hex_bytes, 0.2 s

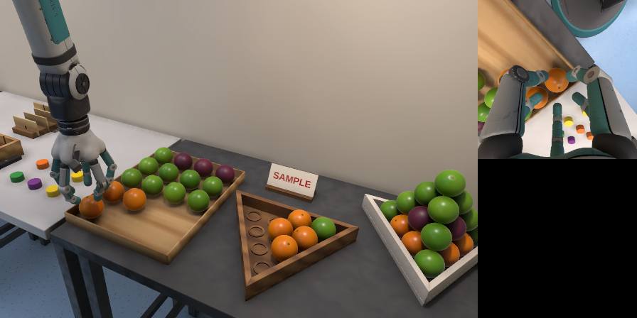R -329 472 674, 0 100 0, -82 0 58, 57, tips 0 -37 147, 34 -11 147, 21 29 147, -22 30 147, -35 -11 147. Base. Camera 1404, 2 49 87, 100 -4 0

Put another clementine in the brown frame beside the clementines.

7FE800859800800800A40800800800800800800800800800800800800800800800800800800
